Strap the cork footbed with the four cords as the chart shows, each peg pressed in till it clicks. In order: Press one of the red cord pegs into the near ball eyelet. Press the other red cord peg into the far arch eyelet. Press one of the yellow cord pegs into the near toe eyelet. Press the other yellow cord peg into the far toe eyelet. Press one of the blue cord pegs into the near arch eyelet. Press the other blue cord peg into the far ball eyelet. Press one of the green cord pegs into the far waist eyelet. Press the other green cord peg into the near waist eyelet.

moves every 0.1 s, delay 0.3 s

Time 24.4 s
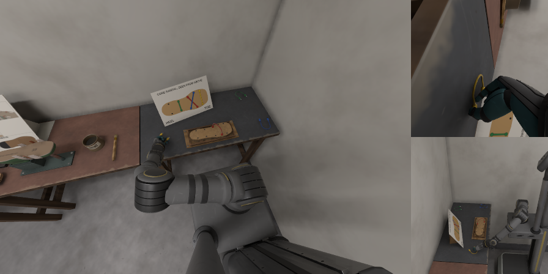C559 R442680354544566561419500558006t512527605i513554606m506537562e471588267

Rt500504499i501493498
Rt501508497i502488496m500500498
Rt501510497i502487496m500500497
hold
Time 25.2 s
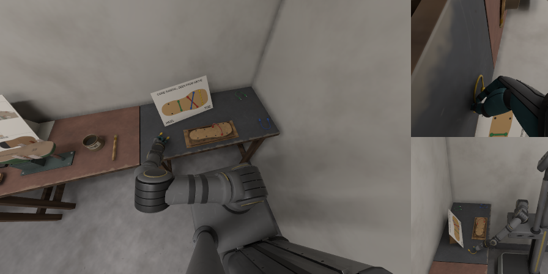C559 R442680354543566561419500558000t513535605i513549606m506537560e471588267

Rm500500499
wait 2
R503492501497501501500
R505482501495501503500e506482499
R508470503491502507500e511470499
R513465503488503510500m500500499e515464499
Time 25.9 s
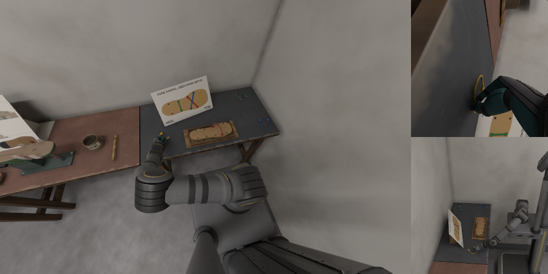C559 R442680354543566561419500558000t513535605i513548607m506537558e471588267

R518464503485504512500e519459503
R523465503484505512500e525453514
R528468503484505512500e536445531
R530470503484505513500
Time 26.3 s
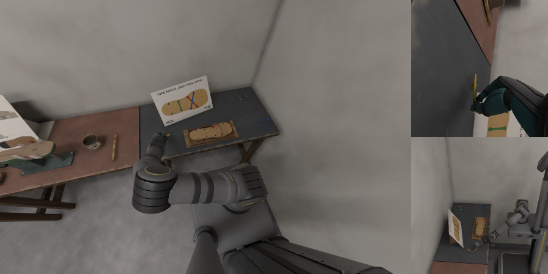C559 R445670354539576552420499560000t512535605i513547606m506537558e475579267

R531471503484505513500
R531471504485505514500m500500501
R532472503485504514500
R533473504485504514500
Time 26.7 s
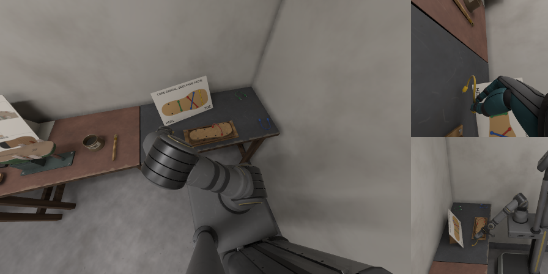C559 R453659354528590533424500565000t512535605i513547606m506537557e486561275

R533472504485504514500
R531474503486504513500
R522482503491503509500
R511491502
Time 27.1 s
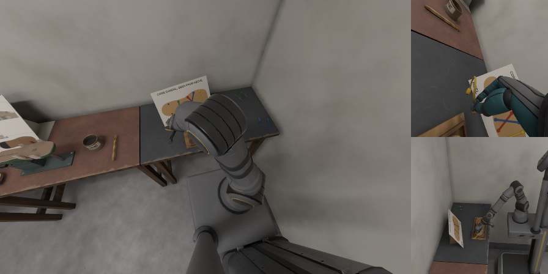C559 R464650354514598515428500569000t512535605i513547606m506537558e507547287

R503498501
Rm500500499
Rm500500498
hold
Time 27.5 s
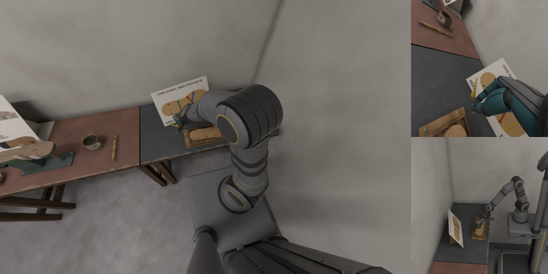C559 R470644355504600504430500571000t512535605i513547606m506537558e520543289

Rm500500498
hold
hold
hold
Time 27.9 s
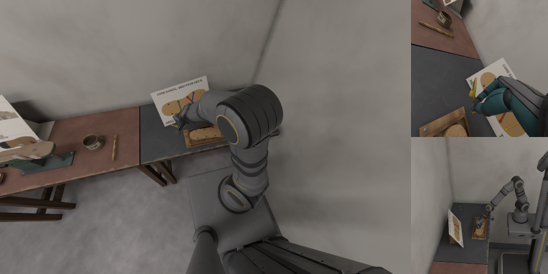C559 R470644355504600504430500571000t512535605i513547606m506537556e520543289

hold
B500495500
B500484500
B500469500
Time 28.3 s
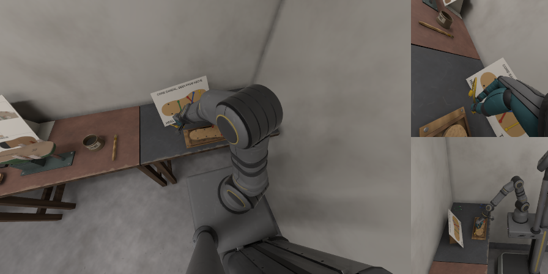C559 R470644355504600504430500571000t512535605i513547606m506537555e520543289

B499455500
B499446499
B499444499
B499447499
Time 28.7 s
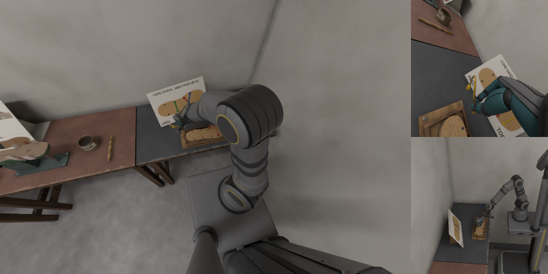C559 R471644355505600504430500571000t512535605i513547606m506537555e519543288

B500455499
B500467500
B500483500
hold
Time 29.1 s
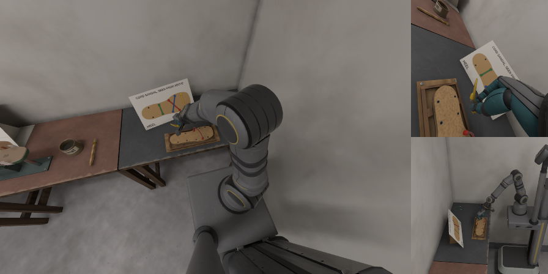C559 R470644355504600504430500571000t512534605i513547606m506537555e517543288

R498500500500500500500
hold
hold
hold
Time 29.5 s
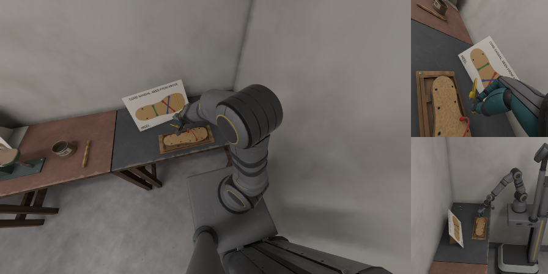C559 R470644355504600504430500571000t512534605i513547606m506537555e520543289

R500500500
hold
hold
R503480501496501505500
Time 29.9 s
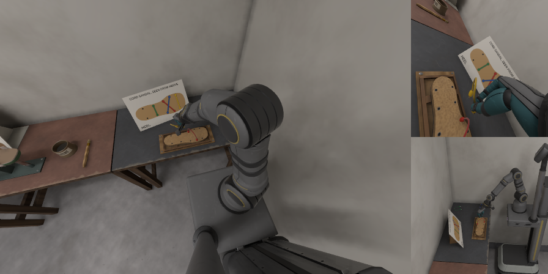C559 R470644355504600504430500571000t512534605i513547606m506537555e521543289

R507460502492503509500
R517445502488504513500
R529446502486504514500
R544460502486504514500
R555478502486504515500m500500501
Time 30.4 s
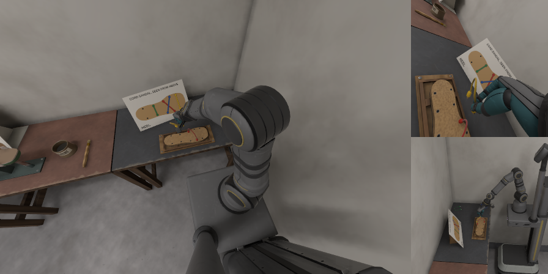C559 R471639355499600500431499572000t512534605i513547606m506537555e524542286

R558503502487504515500
R553524502487504516500
R538544502487504516500m500500501
R524556503488505516500m500500501e467518560
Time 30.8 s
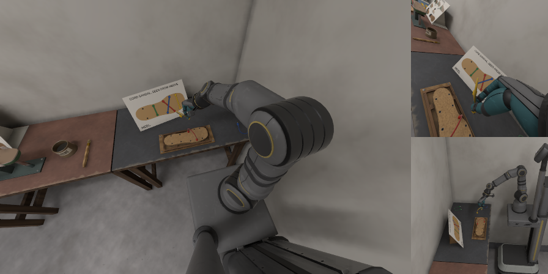C559 R483624355482597484434500576000t512534605i513547606m506537555e533540280

R512563503488505516500
R506565503489505515500m500500501
R503562502491504513500
R502556501493504511500
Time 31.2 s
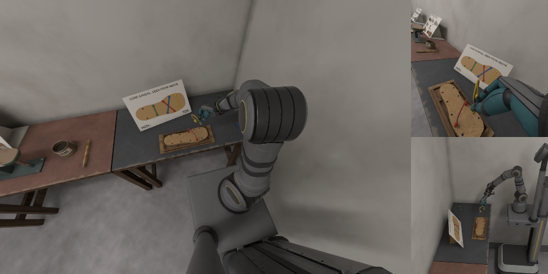C559 R497636355463588471438500579000t513534605i513547606m506537557e527543292

R502543500
R501530499498501503500
R500516499
R500507500
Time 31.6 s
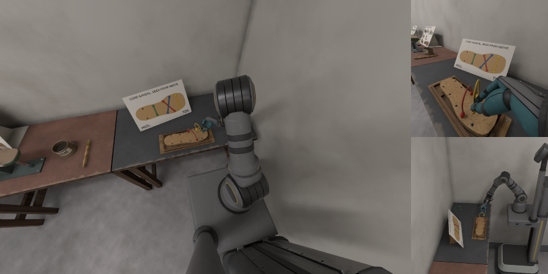C559 R498657355448577463442500581000t513534605i513547606m506537558e519557315

hold
Rm500500499
Rm500500498
hold
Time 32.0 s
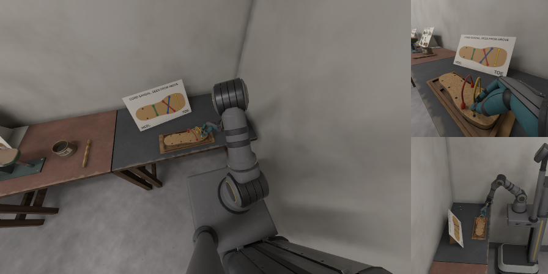C559 R498665355445574462443500582000t513534605i513547606m506537558e519564322

R501501500501500501500
R501503500503500502500m500500499
R501504500
R501504500
R501503500500500501500
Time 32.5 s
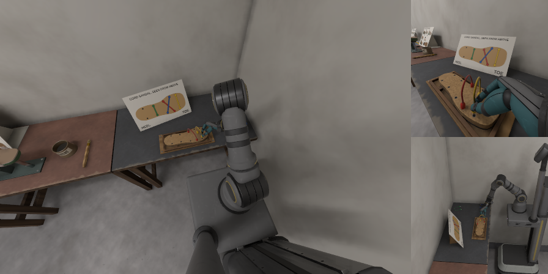C559 R498665355445575462443500582000t513534605i513547606m506537556e519564322

R501503500
R501503499
R501504498
R501505498
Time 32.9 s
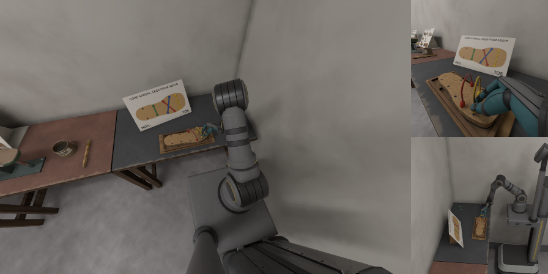C559 R498667355444574464443497582000t513534605i513547606m506537555e520565323

R500506499
R500507500
R500508500m500500501
R501508500
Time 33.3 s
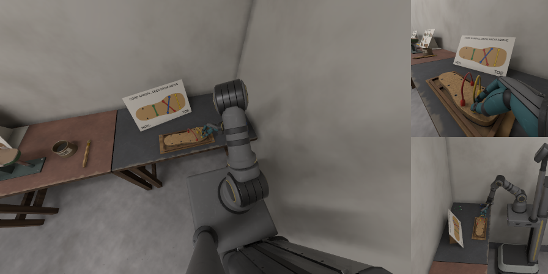C559 R499668355443574464443497582000t513534605i513547606m506537555e520566324

R501509500m500500502
hold
hold
R500505499
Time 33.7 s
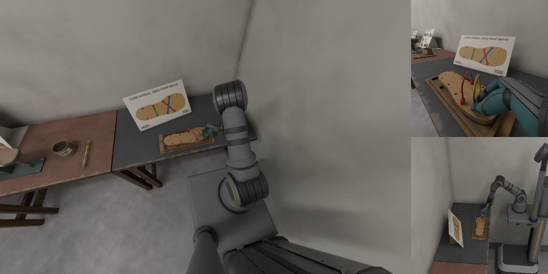C559 R498669355443574464443496582000t513534605i513547606m506537556e520567325

hold
hold
R500501500m500500501
R500498500500500500500t500503498i501494498m500500502
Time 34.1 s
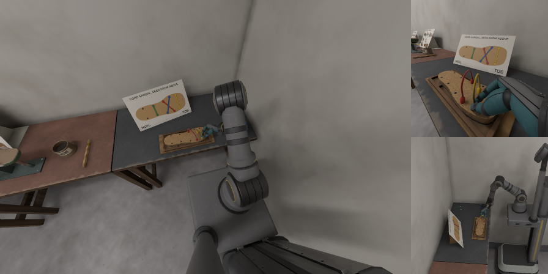C559 R499670355443574464443496582000t513534605i513547606m506537557e520568326

R500497500t500495499i500502499m500500504
R501496501t500490500i499507499m500500504
R505490503501500498500t500490500i499508499
R509484505502499495500t500492500
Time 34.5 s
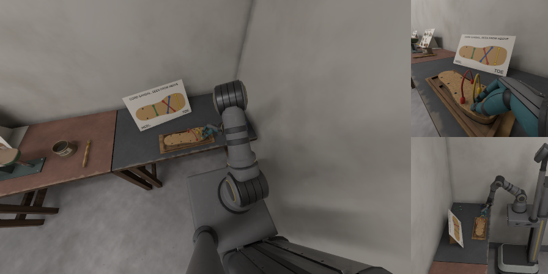C559 R499669355443574464443496582000t513534605i513547606m506537558e520568325

R509478505505497489500t500496500e494477478
R506476504507495484500t500499500
R502474503509495480500
R499474501510495479500
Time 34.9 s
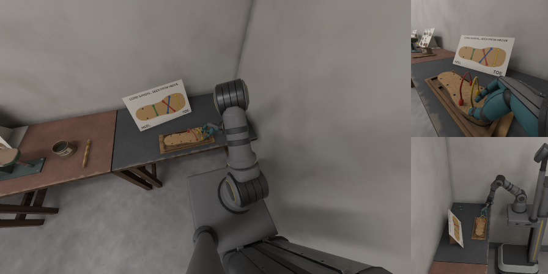C559 R500666355445575465443497582008t513524604i513554605m506537562e520565323

R495475501510494479500
R490476502510494479500
R484481504510494479500
R480486505510494479500
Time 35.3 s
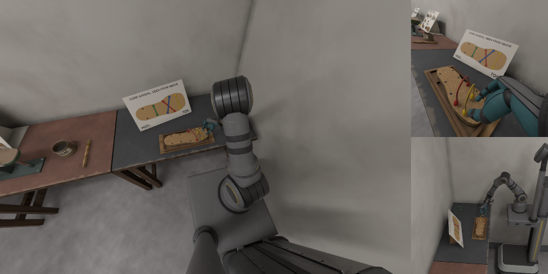C559 R502658357464589470438501578010t513523604i513555605m506537562e518554311

R477492506510494479500
R475496507511495480500
R474501507511495480500
R475505506512494480500
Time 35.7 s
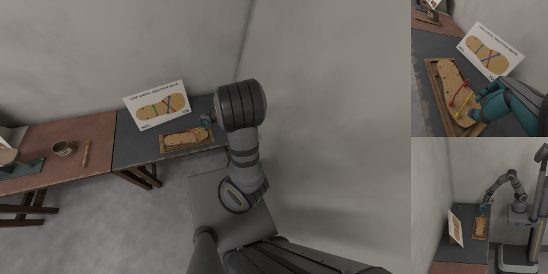C559 R498652358490598480433508574010t513523604i513555605m506537562e519547297

R478511505512494480500
R483516504512494480500
R489521502512495480500
R495524500512494480500
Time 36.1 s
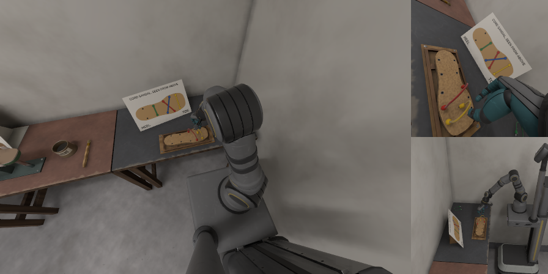C559 R490652360516599494432516571010t513523604i513555605m506537562e514546292

R500525500513494480500
R504524501512494481500
R507521502509496487500
R508517503505498493500
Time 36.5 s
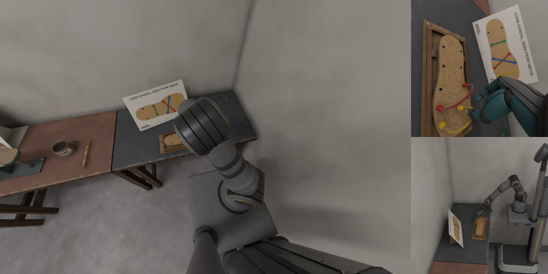C559 R486658361539592510431522569010t513523604i513555605m506537562e500552288

R507511503
R504506502
hold
hold
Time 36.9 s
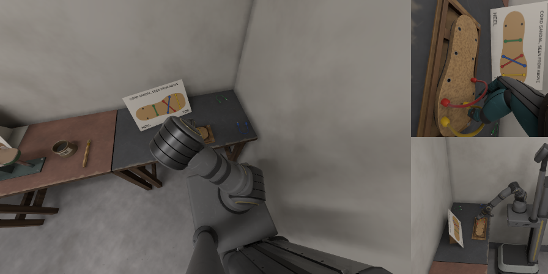C559 R488666362553582522432526568010t513523604i513555605m506537562e489560285

hold
hold
hold
hold
R502500501
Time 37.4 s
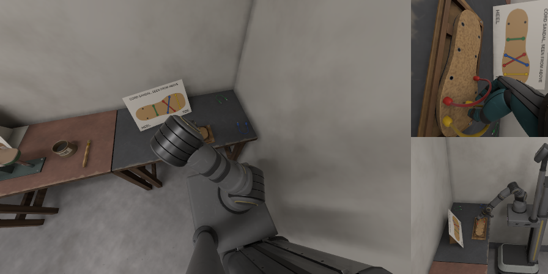C559 R489667363554581523432526568010t513523604i513555605m506537562e489560287

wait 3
Rt500503500i500498500
Rt500505500i500496500
Rt500505500
R501500500t500505500i500496500
Rt500504500i500496500
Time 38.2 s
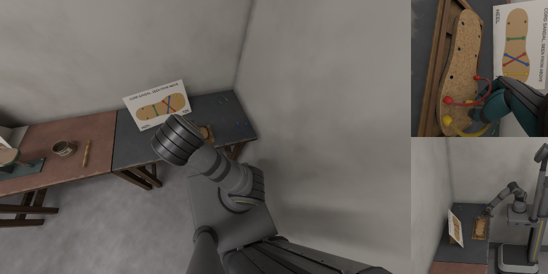C559 R489667363554581523432526568010t513524604i513555605m506537562e489560287

Rt500504500i500496500
Rt500504500i501495500
Rt500504500i501495500
Rt500501500
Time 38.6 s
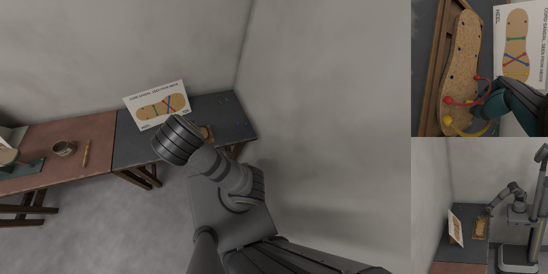C559 R489667363554581523432526568002t513530604i513550605m506537562e489560287

Rt501506498i501494498
Rt501509497i501491497m500500498
Rm500500497
hold
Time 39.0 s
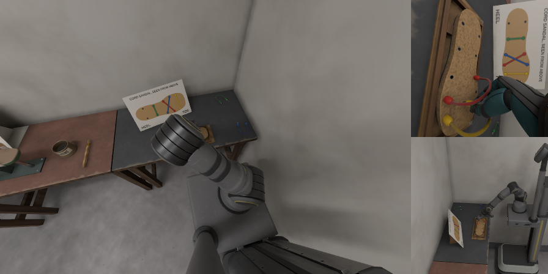C559 R489667363554581523432526568000t512532605i514547606m506537562e489560287

Rm500500497
Rm500500497
hold
R501499501501500500500
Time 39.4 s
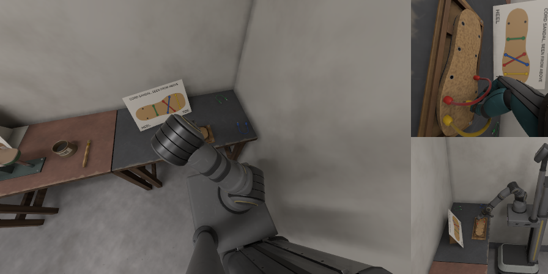C559 R489667363554581523432526568000t512532605i514546606m506537559e489560287

R502497503503500502500
R504494507505500504500
R507493513509500507500e529484525
R508494518513500509500e534486532
R508495520514500510500
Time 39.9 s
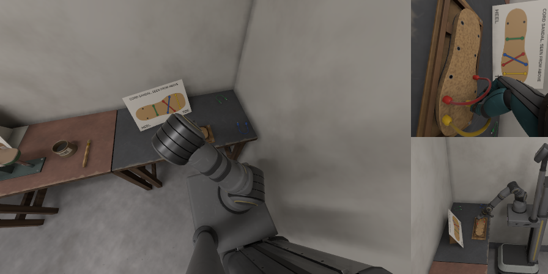C559 R490667363553581524432524569000t513533605i514546606m506537557e489560287

R506497518513499509500
R504498511508499506500m500500501
hold
hold
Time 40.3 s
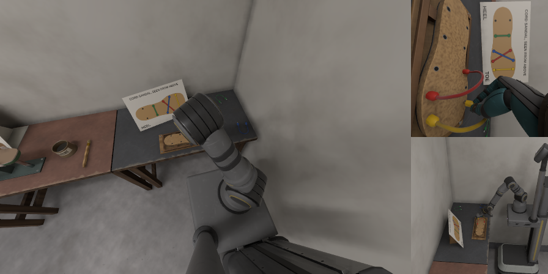C559 R492665369545582536430507571000t513533605i514546606m506537557e499555296

R501500501500500501500
hold
hold
hold
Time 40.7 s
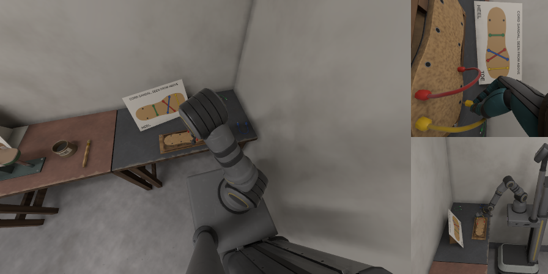C559 R492664372541581541429500571000t513533605i514546606m506537557e502555300

hold
R501501500
R501503500
R501504500
R501504500
R501504500
